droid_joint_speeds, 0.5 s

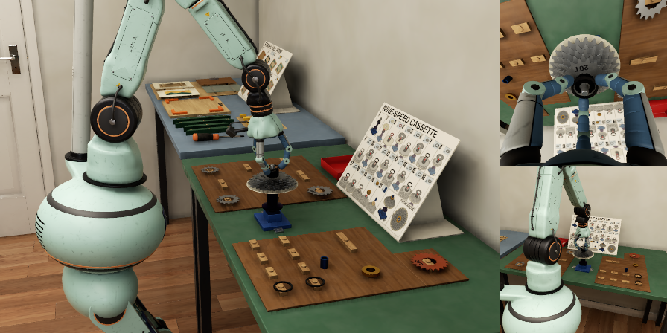R joints 23 7 130 7 28 -68, 349 -147 162, 14 -5 -99, 77 64 8, 38, tips 0 -25 147, 24 14 147, -24 14 147. Torso joints 291. Base. Camera -362 -1550 718, 40 86 -33, 91 -42 -1

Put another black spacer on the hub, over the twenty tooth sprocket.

[0.00, 0.03, -0.01, 0.00, -0.02, 0.00, 0.84, 0.000, 0.000, 0.000, 0.000, 0.000, 0.000, 0.000, 0.000, 0.000, 0.000, 0.000, 0.000, 0.000]
